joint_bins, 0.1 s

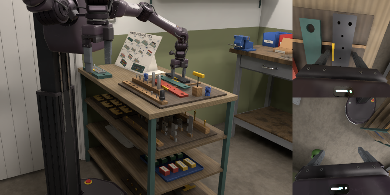R joints 10 126 0 128 -74 34 130, 339 -370 1156, 0 0 -100, 0 100 0, 110. L joints 71 77 -108 51 -60 16 30, 339 685 850, -5 2 -100, 63 77 -1, 76. Torso joints 802. Base. Camera 780 -1169 1361, -32 89 -33, 94 34 1

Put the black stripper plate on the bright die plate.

128 128 128 128 128 128 128 255 128 128 128 128 128 128 128 83 128 128 128 128
